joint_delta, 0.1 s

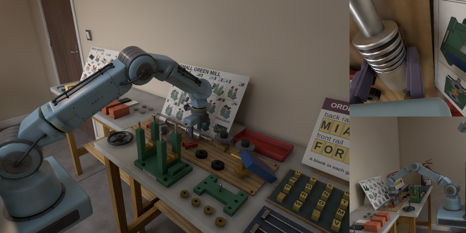R joints 17 56 14 68 -32 66 71, 698 -115 881, 1 0 -100, 100 0 1, 43. Torso joints 515. Base. Camera 0 -670 1369, 64 64 -42, 71 -71 -1

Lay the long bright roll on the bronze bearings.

R499500499499499503499490 B500500500
